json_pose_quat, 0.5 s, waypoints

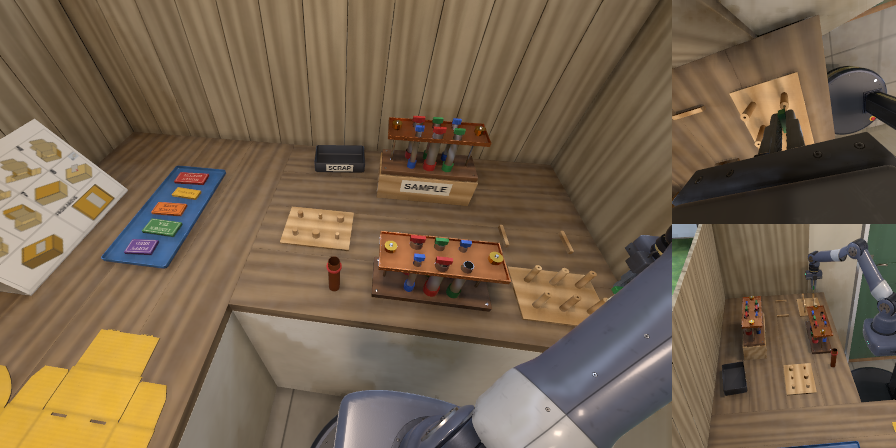R 445 -409 123, 0 0 -100, -100 -3 0, 9. Base. Camera 19 165 702, 66 11 -74, 17 -99 0
{"arm": {"position": [0.445, -0.409, 0.123], "rotation": [0.001, 0.717, -0.697, -0.003], "gripper": 0.009}, "base": [0.000, 0.000, 0.000]}

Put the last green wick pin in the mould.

{"arm": {"position": [0.445, -0.398, 0.277], "rotation": [0.001, 0.717, -0.697, -0.001], "gripper": 0.007}}
